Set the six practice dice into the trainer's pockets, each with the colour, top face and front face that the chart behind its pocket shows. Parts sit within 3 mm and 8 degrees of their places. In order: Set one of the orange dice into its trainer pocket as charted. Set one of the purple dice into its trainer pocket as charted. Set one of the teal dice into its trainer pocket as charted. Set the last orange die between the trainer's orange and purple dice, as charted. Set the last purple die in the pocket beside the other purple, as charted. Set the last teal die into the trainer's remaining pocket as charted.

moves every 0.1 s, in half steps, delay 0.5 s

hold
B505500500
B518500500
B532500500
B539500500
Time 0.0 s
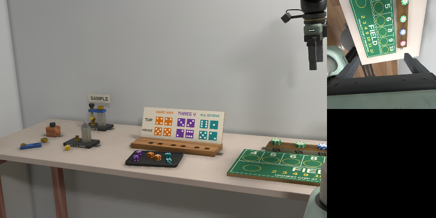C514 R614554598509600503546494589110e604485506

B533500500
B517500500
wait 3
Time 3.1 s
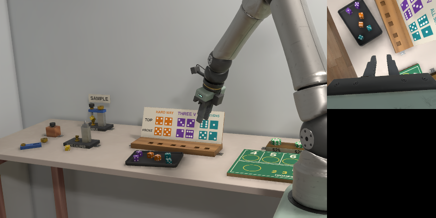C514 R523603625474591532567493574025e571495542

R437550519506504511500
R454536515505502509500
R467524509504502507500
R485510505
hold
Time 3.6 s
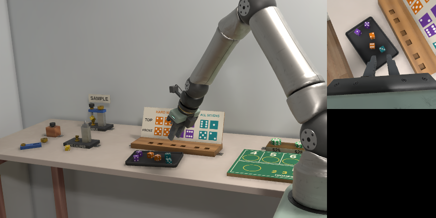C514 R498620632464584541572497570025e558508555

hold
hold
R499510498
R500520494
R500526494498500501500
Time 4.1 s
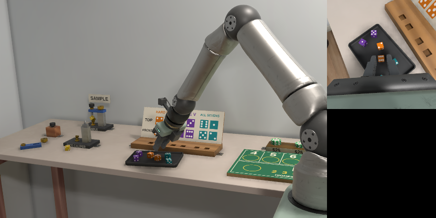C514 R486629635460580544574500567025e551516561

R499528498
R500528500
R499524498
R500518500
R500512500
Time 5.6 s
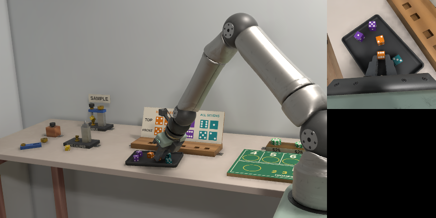C514 R486638634459580544574501568018e550522565

R499462509492514509500
R496466518485528520500
R493474530476540529500
R491480535472550535500
R491488537468554536500
R493494536466554537500
R494496538466554537500
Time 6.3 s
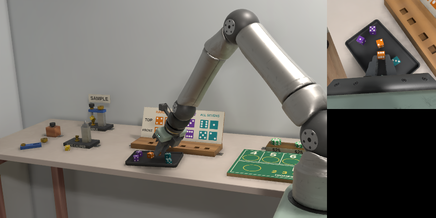C514 R486633635459580544577504564018e551519563

R492496539466554537500
R492498539466554537500
R494500538465554535500
R493500536463552535500
R491498537463552535500
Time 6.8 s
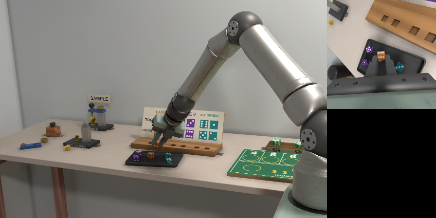C514 R484628644454578542589542518018e554521567

R494500538463552535500
R491500537461552534500
R493502536461552534500
R491502537461552534500
R494502538461552534500
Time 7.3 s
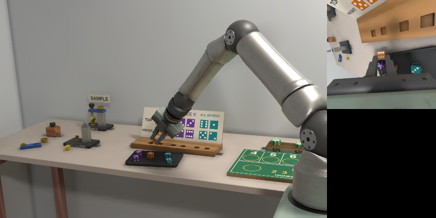C514 R482627654449576541563565457018e552528571

R491502537460550532500
R492504534463544529500
R494508527468538525500
R496508520477528520500
R496506514485518513500
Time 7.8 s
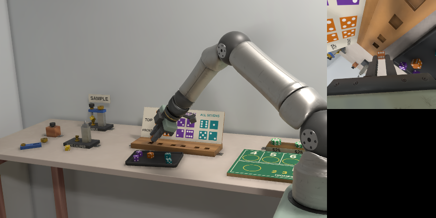C514 R480628665445574539509552415018e547536573

R501504508492510507500
hold
R500500500
hold
hold
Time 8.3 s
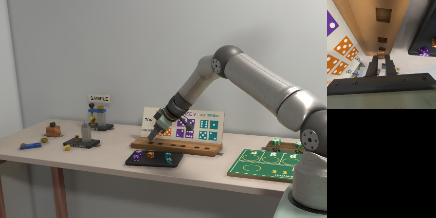C514 R478629673441571538465520408018e544545577

R497506499
R495512497
R491510497
R491506497501500502500
R495508497496500512500
R500510500491500522500
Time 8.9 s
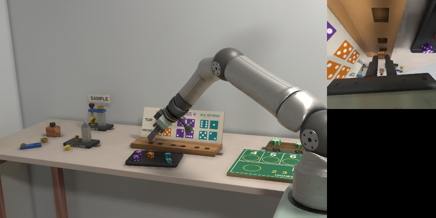C514 R478630674440571538461515409018e544547577

R503510501490500527500
R504506501491500524500
R503504501494500515500
hold
hold
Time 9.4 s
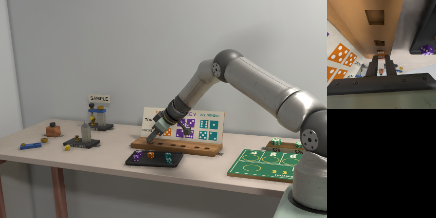C514 R476632673438569537460513409018e545548578

R500500500500500500511
hold
hold
hold
hold
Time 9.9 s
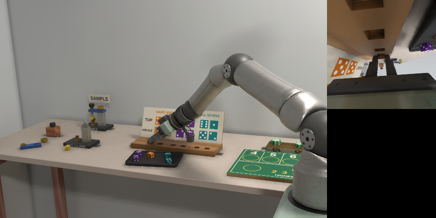C514 R477634673427560533459500409018e552552583

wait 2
R500486500
R499472498500498500500
R495464478499490498500
R488468458499482496500
R477480432499472496500
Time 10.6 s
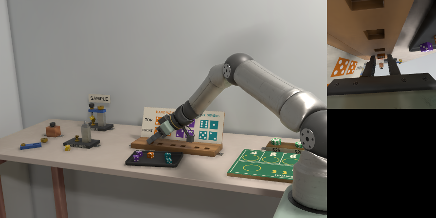C514 R477634673427560533459500409029e552552583

R470494411499462496500
R468502403497456499500
R470508405498458501500
R472516417499462503500
R477522430499468503500
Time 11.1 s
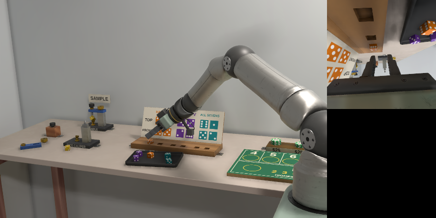C514 R475626667425561526468501405029e552546581

R486522452499478503500
R491516467499486503500
R495510485501494502500
R498504494
hold
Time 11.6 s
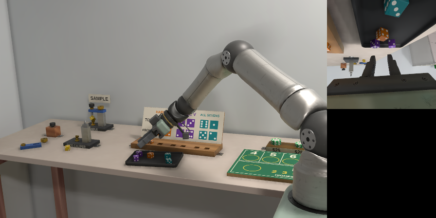C514 R467628642421562496505500400029e551542579

hold
R501510502
R501518502
R501522502
R500520500
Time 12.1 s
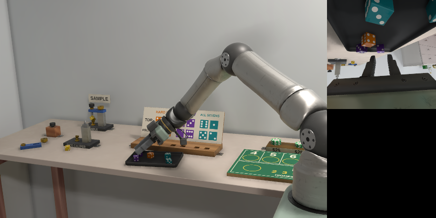C514 R466631636421560490513500401029e550544579

R500516500
R500510500
hold
hold
R500500500500498500472
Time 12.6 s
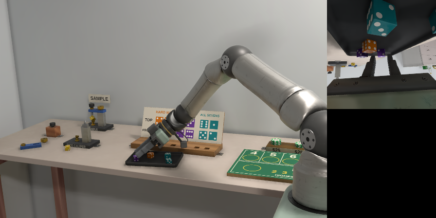C514 R466635636421560490513500401029e550546580

hold
hold
hold
hold
hold
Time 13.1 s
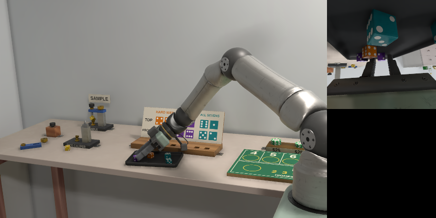C514 R466637636421560489513500401029e550547581

R500488500504498501500
R500478500511494501500
R501480497525482500500
R503490495540472499500
R505494496552464499500
R507494496561456499500
R506498494560454497500
R505498496560454497500
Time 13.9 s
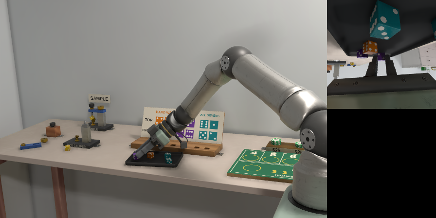C514 R466634637421560490516504401018e550546580

R507498496560452497500
R506500494560450497500
R506500494559450495500
R505498496559450493500
R505500496557450494500
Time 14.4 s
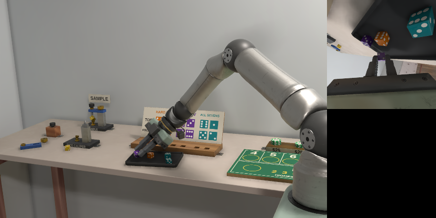C514 R467633635425565493548548426018e552540579

R504500494557448494500
R507500496556448492500
R506500494556448492500
R504500494554446490500
R507500496553446489500
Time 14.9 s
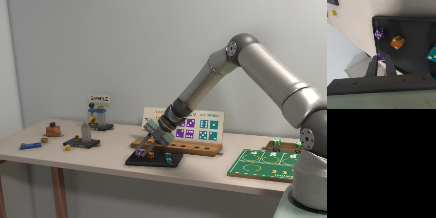C514 R469632634430571498571570491018e555536578

R505502496553446489500
R505502496551446489500
R504506494545450489500
R504508494539458491500
R503508497529468492500
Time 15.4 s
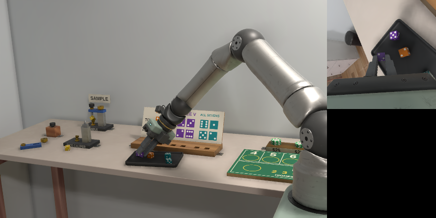C514 R470632632435576503562551560018e558534577

R502506499519478494500
R500504500509490497500
hold
hold
hold
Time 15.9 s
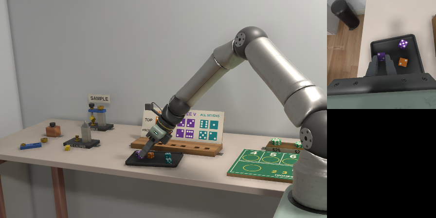C514 R472634631439579509526509596018e560532577

R502508499
R502516499
R500514500
R500508500500500500511
hold
hold
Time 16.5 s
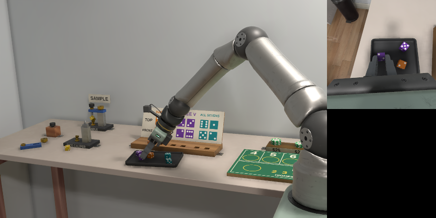C514 R472634631441580510516500599018e560532578

hold
hold
hold
R500488500499502498500
R500476500496510495500
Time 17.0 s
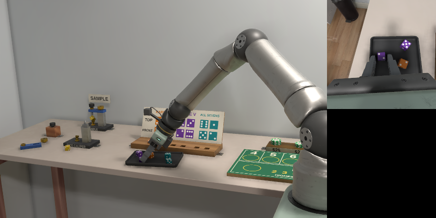C514 R472637631441580510516500599029e560534579

R497474497492526490500
R497482497491544486500
R497484497491558484500
R499484498491566484500
R497486499495568485500
R497492499500570487500
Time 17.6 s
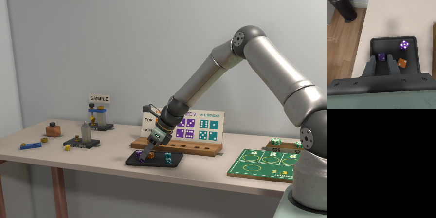C514 R472634631444582511522502597029e558531576

R497496499504572492500
R499500498507572496500
R497502499511572496500
R497502497516570499500
R497506497520562502500e422586412
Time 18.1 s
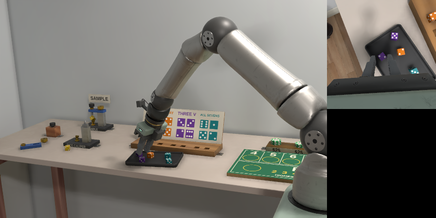C514 R471630630468589531572502570029e534523555

R499508498520552504500
R497510499516538503500
R497508499511524503500
R500506500507512502500
hold
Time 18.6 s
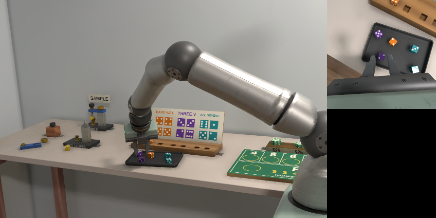C514 R471630630497586551599497510029e509536529

hold
hold
R500510500
R501520502500502500500
R501526502
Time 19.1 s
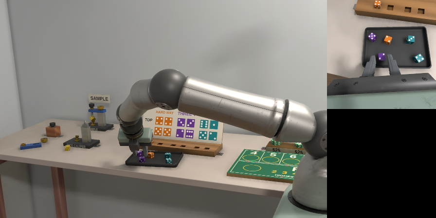C514 R471632629509580560599500484029e499551517

R500524500
R500518500
R500512500
hold
hold
R500500500497500499472
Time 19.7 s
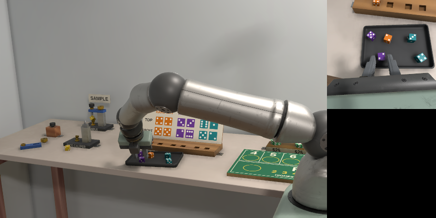C514 R471635630510580560599500483029e498554518

hold
R500500500500500500500
R500500500
hold
hold
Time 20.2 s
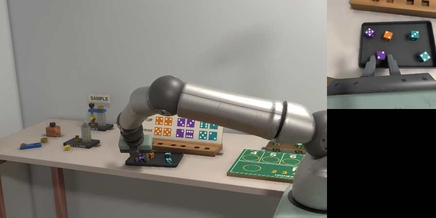C514 R471638630510580560599500483029e498555518

R501486502499498498500
R504474505500492494500
R511470513498476482500
R517472520496462470500
R523474526496452461500
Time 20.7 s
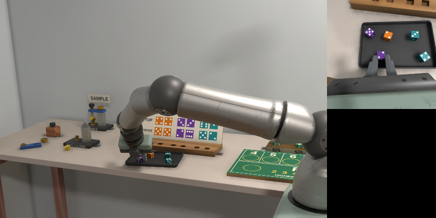C514 R471638630510580559599500483018e498555519

R524476528496446455500
R525482532495444453500
R525488532494444451500
R527492531494444451500
R527494531492444452500
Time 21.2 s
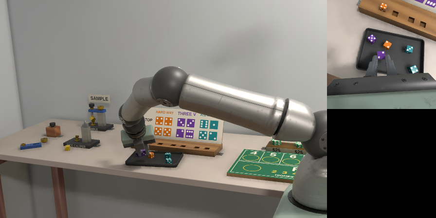C514 R473631633511579560598483505018e500550521

R525496532492444452500
R525498532492444452500
R525500530492444452500
R527498529492444450500
R527500529492446450500
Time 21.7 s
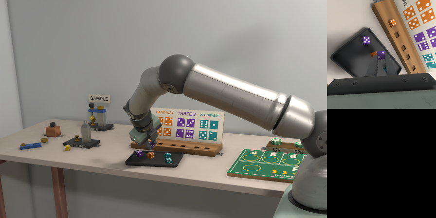C514 R481628641514577562565445553018e505544529

R527502531492446450500
R527500531492446450500e516500528
R525500532490446451500e518500528
R525502530489446449500e518500530
R527502531491448448500e521498531
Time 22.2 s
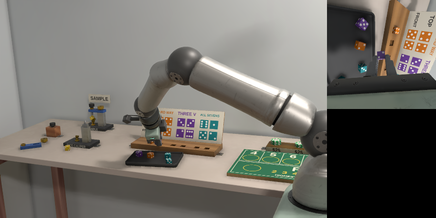C514 R488627650516575564499435576018e510541538

R523504526491454454500e518502528
R518508523492462463500e514506523
R514510516495472472500e510506518
R510508511498480482500e506504511
R504504505499490490500e502502506
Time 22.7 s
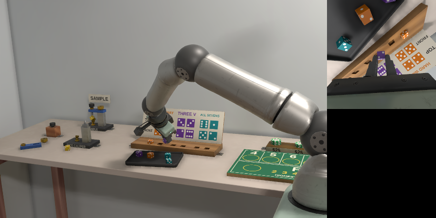C514 R495628659518573566434459563018e515540547

hold
hold
hold
R504506501
R507512502
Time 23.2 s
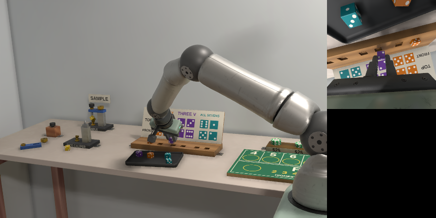C514 R499630663519571568411484542018e519541552

R509512503
R509508503501498497500
R505506503504498488500
R500508500508500478500
R497508499510502473500
R495508497510502473500
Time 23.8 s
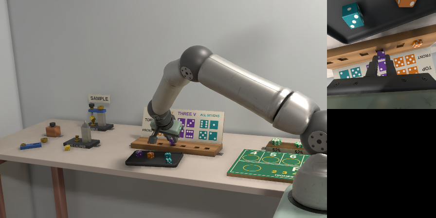C514 R500631664519571568411484542018e519542553

R496504499507500483500
hold
R500500500
hold
R500500500500500500511
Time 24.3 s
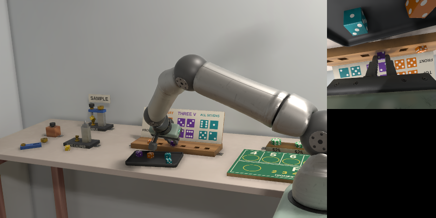C514 R500633664528564572409494541018e514549550

hold
hold
hold
hold
hold
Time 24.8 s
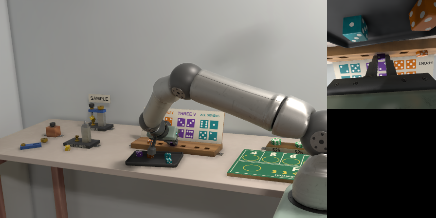C514 R500634664533559573409500541018e511553549

R499486498
R498472494
R493474473498498501500
R487484448498496501500
R482490426500496500500
R480496416500494500500
R482502420e478478427
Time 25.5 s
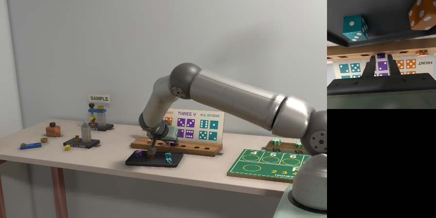C514 R500632664533559573409500541029e511552549

R486506433500496500500e482488439
R490514457e487500462
R494520477e490510482
hold
R499504498
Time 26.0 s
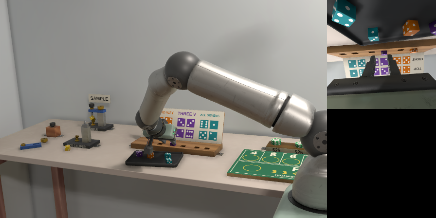C514 R496628648530560574407500537029e508542535

hold
hold
R500510500
R500520500
R500524500
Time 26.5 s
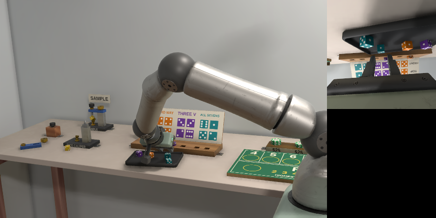C514 R494631638528560575406500535029e504542526

R500522500
R500518500
R500512500
hold
hold
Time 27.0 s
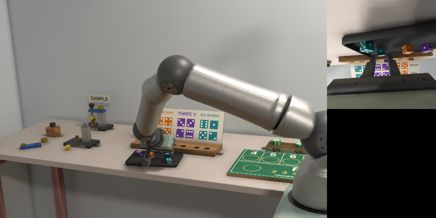C514 R494634638528560575406500535029e504544526

R500500500498500501472
hold
hold
hold
hold
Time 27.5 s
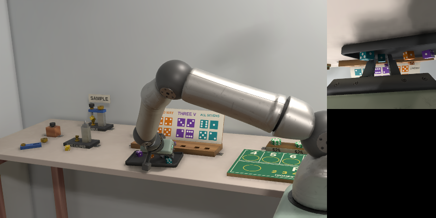C514 R494638638528560575406500535029e503547527

hold
R502488499501500504500
R507474502499504511500
R521472506496512527500
R534476512496520544500
R542478513494528557500
R547478514489534563500
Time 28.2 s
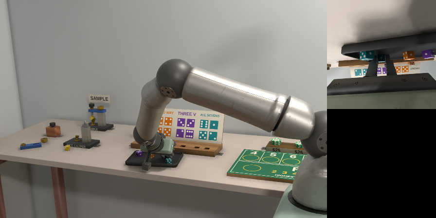C514 R494638638528561574406500535018e503547527

R552482516485536564500
R552486516484538565500
R551492515480540561500
R549498515480540559500
R549500515477540556500
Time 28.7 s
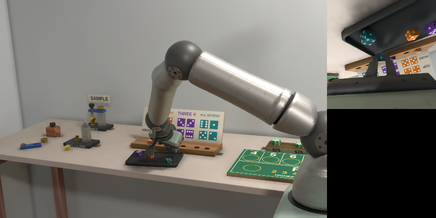C514 R501631640518570569417473549018e511534531

R547500514473540553500e633476571
R549500513471540552500e633490565
R545504515470540550500e634502561
R543506515470536544500
R538508513473532539500
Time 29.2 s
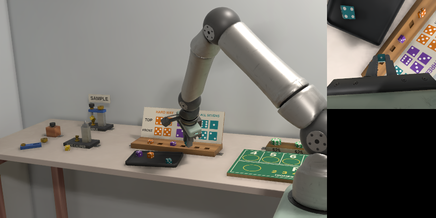C514 R515628644495584554467447578018e538516550

R528508508478524528500
R521510506484518520500
R509506503489510512500
hold
hold
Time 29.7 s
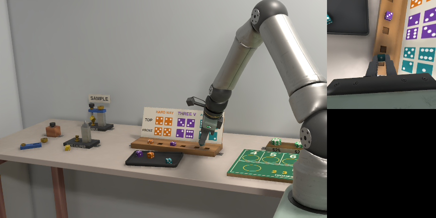C514 R527628648471588538522467592018e573514567

hold
hold
hold
R497508499499500498500
R495514497499500496500
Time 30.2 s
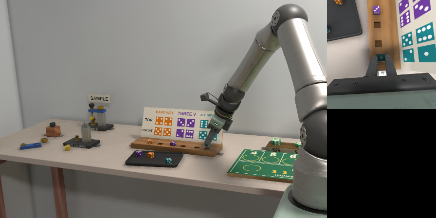C514 R532630650462587531539485591018e586517572

R492512496
R490506495
R495506497495500510500
R500508500491500522500
R504512501490500527500
R504508501492500526500
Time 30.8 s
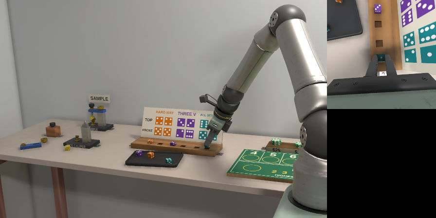C514 R532631649463588530539485591018e584518573

R504504501495500516500
hold
R500500500
hold
hold
